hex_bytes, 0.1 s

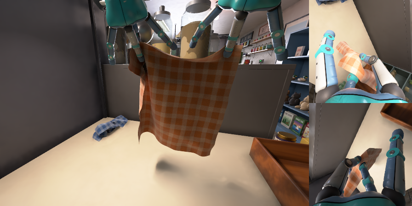R 154 -31 274, 13 80 59, -51 56 -65, 0, tips 0 -6 125, 85 0 118, 0 2 126, -76 0 122. L -35 -25 325, 20 81 55, -6 -55 84, 0, tips 0 5 125, 75 0 122, 0 -3 127, -83 0 119. Base. Head 17 17. Camera 316, 0 30 96, 100 0 0

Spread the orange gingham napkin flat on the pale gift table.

7E57D17BF81183A84BFFF8008008008008008008008008008008008007EB7C38357F3742783FFF800800800800800800800800800800800800800800800800800
